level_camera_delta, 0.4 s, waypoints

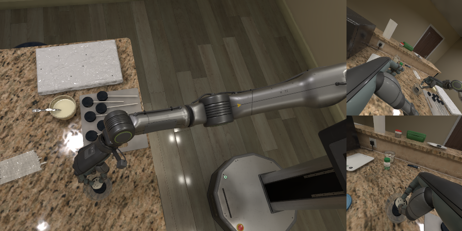R -163 838 102, 10 93 -36, -97 0 -26, 6, tips 18 39 147, 19 73 148, 8 53 76, -12 50 68, -26 49 62. L 119 689 -190, -39 36 85, 91 2 41, 114, tips 18 13 147, 25 -124 148, 5 -124 149, -15 -125 145, -33 -123 122. Camera 1855, 11 92 38, 99 -11 0

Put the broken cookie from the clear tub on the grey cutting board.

R536496564500495500494t500504499i500496499m499500501r500501499l500500500 L500500500
